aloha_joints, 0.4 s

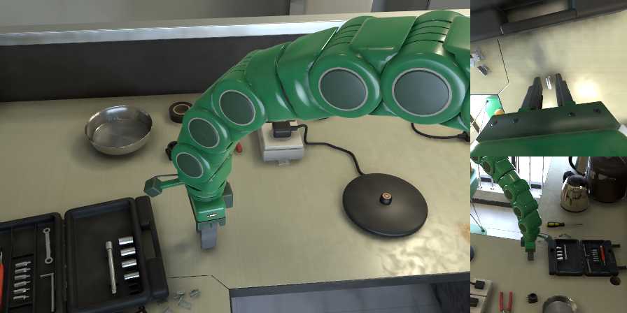R joints -54 21 -2 14 3 19 136, 467 638 16, 0 3 -100, 98 18 1, 28. Camera -129 637 759, 73 -6 -68, -8 -100 0
[-0.944, 0.372, -0.035, 0.247, 0.049, 0.338, 2.366, 0.29]

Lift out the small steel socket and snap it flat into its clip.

[-0.939, 0.378, -0.043, 0.237, 0.035, 0.354, 2.382, 0.29]
